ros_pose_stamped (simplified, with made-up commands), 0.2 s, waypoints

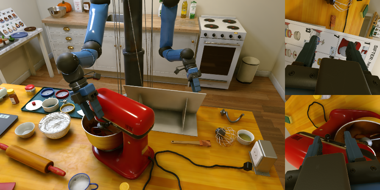R 773 -274 306, 38 33 -86, -49 -72 -49, 50. L 533 269 192, 76 7 -65, 65 -19 74, 65. Base. Camera 1371 -195 837, -79 14 -60, 17 98 1
right_pose: {position: {x: 0.7728, y: -0.2737, z: 0.3058}, orientation: {x: -0.918, y: 0.301, z: -0.133, w: 0.224}}
right_gripper: {position: 0.0497}
left_pose: {position: {x: 0.5333, y: 0.2693, z: 0.1923}, orientation: {x: 0.692, y: 0.587, z: 0.343, w: 0.243}}
left_gripper: {position: 0.0645}
base: {forward: 0.0000, left: 0.0000, turn_left: 0.000}

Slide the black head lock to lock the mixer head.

right_pose: {position: {x: 0.7821, y: -0.2535, z: 0.2764}, orientation: {x: -0.903, y: 0.344, z: -0.095, w: 0.239}}
left_pose: {position: {x: 0.5333, y: 0.2690, z: 0.1925}, orientation: {x: 0.692, y: 0.587, z: 0.343, w: 0.243}}
